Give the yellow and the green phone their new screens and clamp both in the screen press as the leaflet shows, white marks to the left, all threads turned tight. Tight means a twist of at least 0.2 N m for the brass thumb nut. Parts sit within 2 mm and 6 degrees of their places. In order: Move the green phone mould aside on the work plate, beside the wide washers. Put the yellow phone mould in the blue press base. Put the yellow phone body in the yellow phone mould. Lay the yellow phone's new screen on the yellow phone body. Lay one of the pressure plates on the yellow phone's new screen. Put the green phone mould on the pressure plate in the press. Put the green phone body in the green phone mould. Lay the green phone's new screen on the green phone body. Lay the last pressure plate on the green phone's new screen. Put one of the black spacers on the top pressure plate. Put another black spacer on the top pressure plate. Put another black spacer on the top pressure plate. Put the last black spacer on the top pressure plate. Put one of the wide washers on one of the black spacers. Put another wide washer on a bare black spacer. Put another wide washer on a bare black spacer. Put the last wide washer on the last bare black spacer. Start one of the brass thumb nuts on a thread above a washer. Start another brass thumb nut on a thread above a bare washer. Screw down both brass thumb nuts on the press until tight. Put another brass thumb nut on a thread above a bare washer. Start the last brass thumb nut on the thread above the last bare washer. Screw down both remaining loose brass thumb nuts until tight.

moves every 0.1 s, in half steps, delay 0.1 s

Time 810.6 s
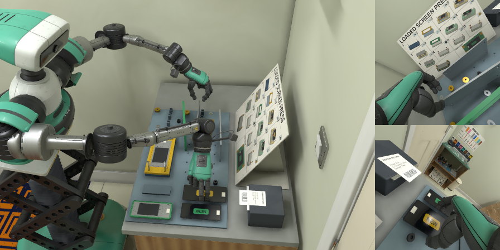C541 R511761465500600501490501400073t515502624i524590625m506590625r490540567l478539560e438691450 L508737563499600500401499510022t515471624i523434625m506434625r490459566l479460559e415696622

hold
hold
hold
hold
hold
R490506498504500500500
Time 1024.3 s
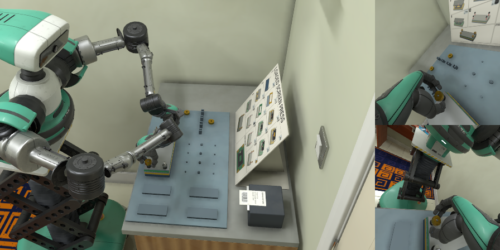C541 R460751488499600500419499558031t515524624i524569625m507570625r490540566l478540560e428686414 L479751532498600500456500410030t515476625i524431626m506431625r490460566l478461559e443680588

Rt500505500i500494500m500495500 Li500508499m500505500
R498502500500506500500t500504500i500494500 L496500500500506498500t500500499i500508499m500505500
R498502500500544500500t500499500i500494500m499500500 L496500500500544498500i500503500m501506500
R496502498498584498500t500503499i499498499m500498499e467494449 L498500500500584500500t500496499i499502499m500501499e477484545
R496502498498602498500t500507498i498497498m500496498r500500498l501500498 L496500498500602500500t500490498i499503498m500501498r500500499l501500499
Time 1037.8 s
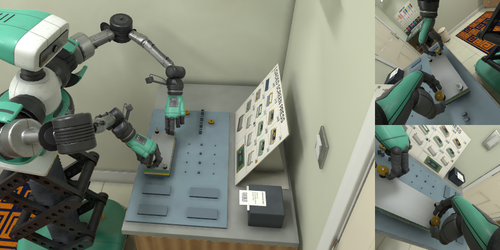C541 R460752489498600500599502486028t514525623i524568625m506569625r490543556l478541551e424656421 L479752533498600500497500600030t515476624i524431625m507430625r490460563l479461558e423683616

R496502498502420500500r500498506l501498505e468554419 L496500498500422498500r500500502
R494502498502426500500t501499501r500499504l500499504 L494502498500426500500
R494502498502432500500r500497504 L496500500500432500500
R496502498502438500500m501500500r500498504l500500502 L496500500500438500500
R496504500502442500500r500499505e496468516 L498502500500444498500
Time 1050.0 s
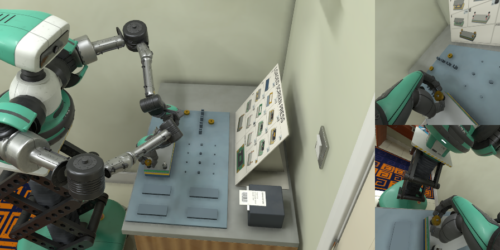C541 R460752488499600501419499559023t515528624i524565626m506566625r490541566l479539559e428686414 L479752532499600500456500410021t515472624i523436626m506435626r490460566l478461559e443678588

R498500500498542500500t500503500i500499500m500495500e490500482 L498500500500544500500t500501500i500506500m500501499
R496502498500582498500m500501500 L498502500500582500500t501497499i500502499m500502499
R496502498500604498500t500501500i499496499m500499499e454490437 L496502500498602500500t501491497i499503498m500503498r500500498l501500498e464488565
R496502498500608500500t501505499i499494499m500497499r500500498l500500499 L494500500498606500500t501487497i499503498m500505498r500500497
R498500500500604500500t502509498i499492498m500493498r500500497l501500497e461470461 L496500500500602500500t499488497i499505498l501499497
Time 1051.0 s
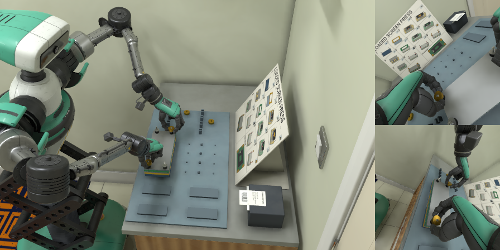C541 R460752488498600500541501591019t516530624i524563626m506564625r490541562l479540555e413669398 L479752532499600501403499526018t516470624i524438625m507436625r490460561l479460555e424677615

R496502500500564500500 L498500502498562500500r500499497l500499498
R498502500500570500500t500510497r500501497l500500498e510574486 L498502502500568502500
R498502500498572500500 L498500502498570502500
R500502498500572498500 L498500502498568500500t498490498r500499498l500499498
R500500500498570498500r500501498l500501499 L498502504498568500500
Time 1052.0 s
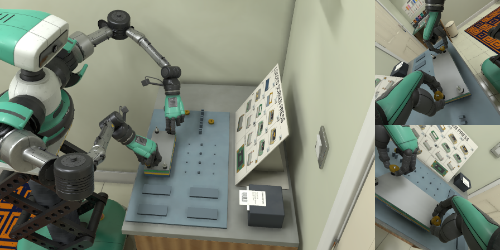C541 R460752489498600501599502483019t515529624i524562625m506564625r490542557l478541551e424679408 L479752533499600501500499600018t516470624i524438625m507436625r490457556l478458551e422680617

R498500498498606500500 L500500500498606502500
R498502498498606500500e536504585 L498500498500606502500
R498502500498606502500t504512497i499497499e528474589 L498500498500606502500
R500502500498606502500e520482575 L498500498500606502500
R498500500500588500500e511500548 L498498498500588502500
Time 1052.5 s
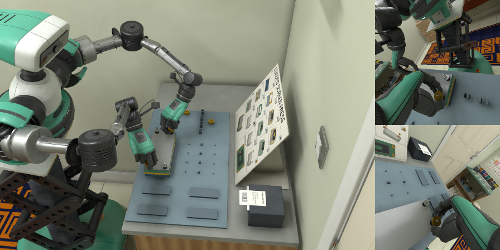C541 R460752489499600501542501409019t512529624i524561625m506564625r489543556l478542550e434678430 L479752533499600500582501557018t516470624i524438625m507436625r490457556l478458551e437684600

R498502498500560500500e507500532 L498498496500560502500
R498502498500540502500t506510498i499496499e503490524 L496500498502540500500
R494502502500532502500t506507498i499498499m500496498e499458542 L496500498502534500500t495490497
R496502502500532502500t506508498i499497499m500495498e486406568 L496498498500534500500e513508462
R498500500502534500500t505509498i499496499e478404581 L496500498500534502500
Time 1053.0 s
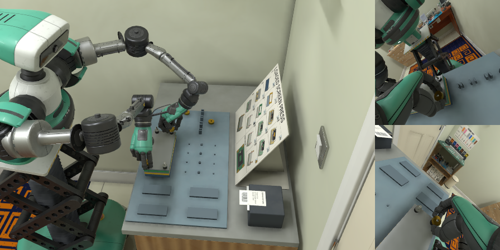C541 R460752489499600501495500400019t514530624i524563625m506564625r489543556l478542550e436672440 L479752533499600500599501512018t516470624i524437625m507436625r490457556l478458551e443684588

R500498498502540500500t504510498i499494499m500494498e472424583 L496500498500538500500
R496500498500556502500t503508498i499495499m500495498e465440603 L496500498502556500500e517498446
R494500498500574502500m500494498e465462611 L496500498502574500500
R496498500500562500500t502509498i499498499e480492575 L496498500502562500500
R496496502502530500500t503510497m499494498 L496498500500530500500
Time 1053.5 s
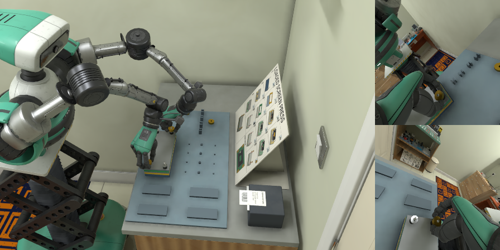C541 R461752488499600500448500415019t515529624i524561625m507565625r489543556l478542550e426649465 L479752532499600500593501463018t514470624i524437625m506437625r490457556l478458551e446683581

R496498502 L496500502
Rt500509497i499496499m499493497
Rm500492497
R494500502t499508498
hold
Lt499490497m500504498
hold
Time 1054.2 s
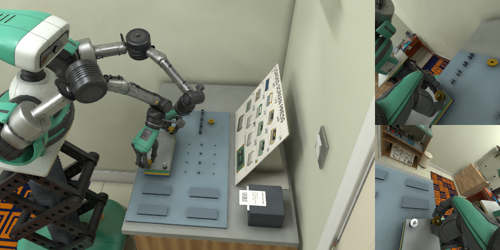C541 R461752488499600501442500418019t517530624i524561626m507566626r489543556l478542550e425648468 L479752532499600500590501457019t514471624i524436626m506437625r490457556l478458551e446682580

hold
Rt499506499i500498500m500495498 Lt499493498i499505499m500503499
Rt500502500i500499500m500498500 Lt500498500i500501500m500501500
Rt500499500i500501500m500501500 Lt500501500i500499500m500499500
R494502502500494500500t500499500i500501500m500501500 L496500502500494500500t500501500i500499500m500499500
R494504500500458500500t500498499i500502499m500502499e514516486 L496502502500458500500t500502500i500498500m500498500
R494504500500418500500t500497500i500502500m500502500e521516453 L496502502500418500500t500502500i500497500m500498500
R494504500500398500500t499494500i500508500m500505500r500499502l500499501e528524431 L496502502500400500500t500505500i500494500m500494500r500501502l500501501
R496504500500396500500t498494500m500503500r500499504l500499503e530532419 L496502500500396500500r500502504l500501504
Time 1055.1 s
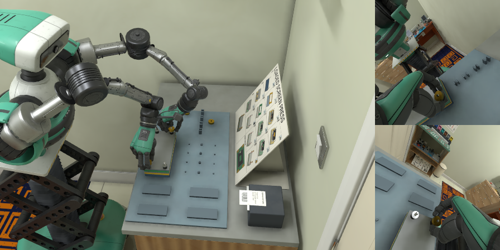C541 R460753488499600501478501402025t517527624i524564625m507568626r489543556l478542550e426648464 L479752533499600500600501495025t514474624i524433626m506434625r490457556l478458551e445684583

R496506500500394498500t498497501l501498506e530546411 L494504500500394500500t501503500r500501503l500501503
R496504500500394498500r500499506l500500504e525554395 L496502500500394500500r500501506l501501505
R496504500502394498500r500500504l500500502e517564388 L496502500500394500500
R496502500502396498500r500500503l500500502e499540396 L496500500500394498500l500500503
R494504498500396498500r500500502 L494504500500394498500r500500502l500500502
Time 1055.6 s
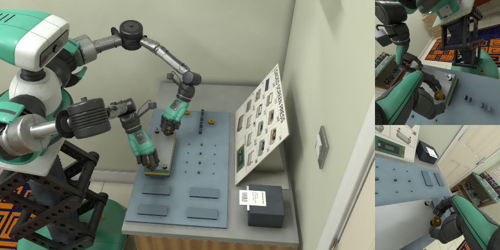C541 R460753488498600501568502427033t515523625i524571626m507571625r490541563l478540556e431657438 L479752532498600501561501579033t515477624i524429626m506429625r490459563l479460557e436684602

R496502500500396498500r500500502 L496502500500394498500r500500502l500500502e451488553
R496502500502400500500l501500502 L496502500498400498500
R494502498502406500500r500499501e464516417 L496500500498408498500
R494504496502416498500r500499501e466544411 L496502500500416500500r500501501
R496504496502424498500l500499501e468554421 L496502498500426500500l501501501
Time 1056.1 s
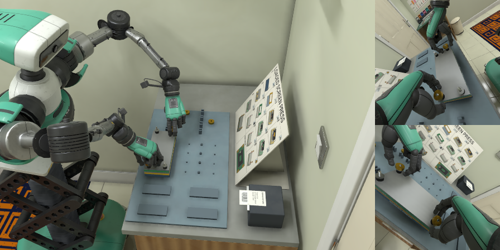C541 R460753489498600500600502507033t515523625i524571626m507571625r490541565l479540559e423657417 L479753533498600500476499597033t515477624i524429626m506429625r490459565l478460559e422681617

R498504496502430500500e468546433 L496502498500432498500e500484498
R498502498502432500500 L494502498500432498500e504506498
R496504500502430500500 L494504500500430500500e510530496
R494504500502428500500l501500500 L496502500500430500500e518540490
R494502500502436500500e503456528 L498500500500434498500
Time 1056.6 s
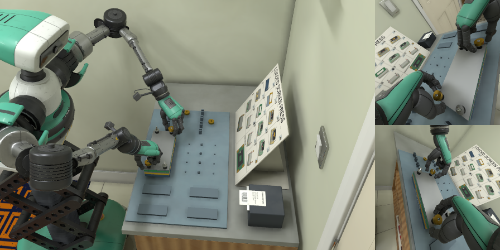C541 R459754488498600500575502567033t515523625i524571626m507571625r490540566l478539559e414663402 L479753533498600500422498563033t515477624i524429626m506429625r491460566l479461560e418680620

R498502500502448500500e511484522 L498502500500444498500
R502500500502456498500e510526498 L498502498502454500500e533512475
R498502500500458498500e509570474 L498504498502458500500
R494504500500456500500 L496504500502458500500
R494504498500444500500e513614476 L498502500502444500500
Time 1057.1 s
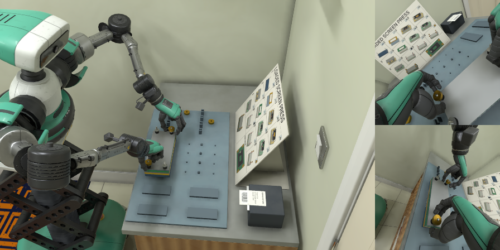C541 R460754488499600500534501594033t515523625i524571626m507571625r490540566l479539559e414667400 L479754533498600500401498517033t515477624i524429626m506429625r491460566l479461560e423685617

R496504498502424500500e522616493 L498502500500426500500
R496504496502426500500 L498502500500428500500
R498502500502456500500 L496502498502458500500
hold
L496502502
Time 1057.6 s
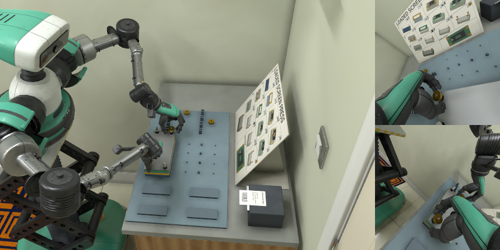C541 R460754488499600500489499599033t515523625i524571626m507571625r490540566l479539559e416682399 L479754532499600500404499472033t515477624i524429626m506429625r491460566l479461560e432686608

R496500502
hold
Rt500503500i500497500m500498500
Rt500507500i500494500m500495500
Rm500495500
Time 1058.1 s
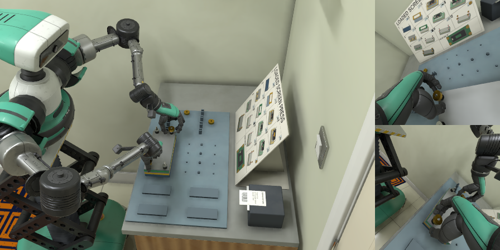C541 R460754488499600500489500599031t515525625i524570626m507570625r490540566l479539559e416682399 L479754532498600500404498473033t515477624i524429626m506429625r491460566l479461560e432686608

Rt500506500i500494500m500495500
Rt500505500i500494500m500495500
Rt500506500i500494500m500495500
Rt500501500i500494500m500494500
Rt500500499i499498499m500494499
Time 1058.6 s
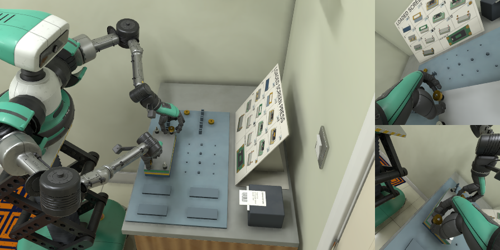C541 R460754488499600500489500599015t515532625i524561626m506562626r490540566l479539559e416682399 L479754532498600500404499473033t515477624i524429626m506429625r491460566l479461560e432686608

R496500500500502500500t500505498i499497499m500499499
R496502498500528500500t501514496i499494498m499496498r500500499l500500499
R498502498500562500500t501520494i499491497m499494497r500500497l500500497
R496500500498574500500t502518495l501500497
R496498502498568498500i498491497m500493497r500500497e496450504
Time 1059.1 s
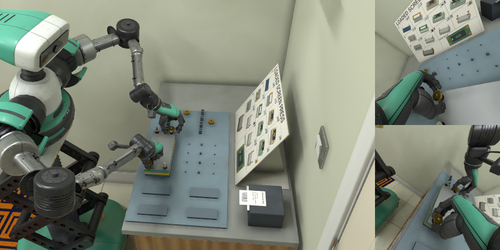C541 R460754488498600500518500598009t513536624i525559625m506560625r490540564l479539558e414680397 L479754532498600500404498473033t515477624i524429626m506429625r491460566l479461560e432686608

R496498502500564500500t505515495m500492496r500500497l501501498e502470510
R496498502500564500500l501500498e500508498
R498498502500566500500t506515495r500500497l500500498e502548492
R498500502498572500500t507519494i497491497m500491496r500501497l500500498e512556500
R500498502498580500500t507521492i497490496l500500498
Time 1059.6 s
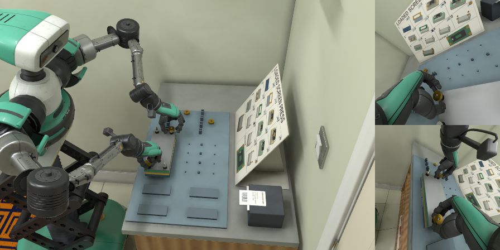C541 R459754488498600501569501572009t513535624i525558625m506559625r490540560l479539554e411677395 L479754532498600500404499473033t515477624i524429626m506429625r491460566l479461560e432686608

R500498502498586498500t506518494i497491497r500501497l500501498
R502498502498588498500t507520492i497490496m499490495r500501498e549512547
R502498502498586500500t507522492i497489496l500501499
R502498502498586500500t508522492r500501499l500501499
R502496500498588500500m500491496r500501499e554516573
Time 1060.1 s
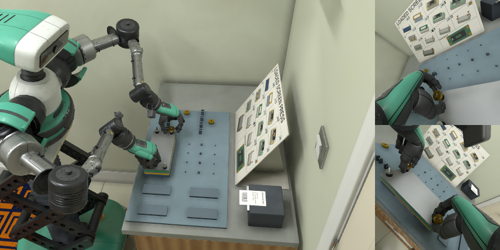C541 R459755489498600501600502504009t512535624i524557625m506559624r490542557l478541552e420684403 L479754533499600500404499473033t515477624i524429626m506429625r491460566l479461560e432686608

R502496500498588500500e550504577
R504496500498586500500
R502496498498586500500e536504575
R502496498498588502500t511524491i498493497r499501499l500501500e532478577
R502496498498588502500e526454579
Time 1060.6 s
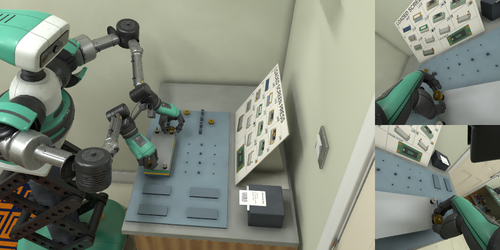C541 R460755489499600502574502432009t510535624i524556625m507559625r490542556l478541551e432687421 L479754533498600500404499473033t515477624i524429626m506429625r491460566l479461560e432686608

R502496498498570500500e516458560
R502496496498536500500t515523491i497491497m499490495
hold
hold
R500496496
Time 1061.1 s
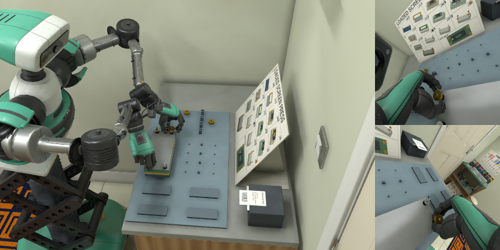C541 R460755489499600502543502410009t514535624i523557625m507560625r489543556l478542551e435680432 L479754533498600500404498473033t515477624i524429626m506429625r491460566l479461560e432686608

hold
hold
hold
hold
Rt507517494i499493497m499492496e500494504 Lt500498500i500504500m500503500
